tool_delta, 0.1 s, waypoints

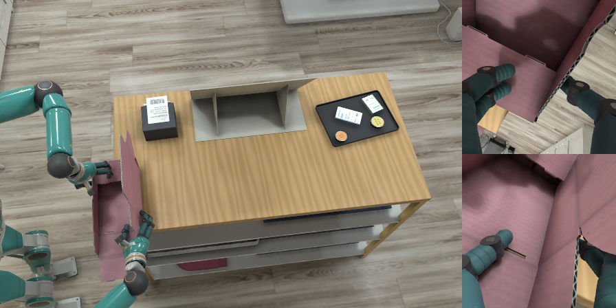R -300 1348 466, -17 38 91, 79 -50 36, 59, tips 0 -38 145, 12 38 147, -12 38 147. L -433 1315 606, 16 95 27, -85 27 -45, 50, tips 0 30 145, 12 -34 145, -12 -39 145. Base. Camera 2203, 1 88 47, 100 -1 0

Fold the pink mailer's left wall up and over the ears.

R491495504501498497505t500492502i500492500m500500500 L502499505499498501484t500494499i500500500m500501500 B500500500
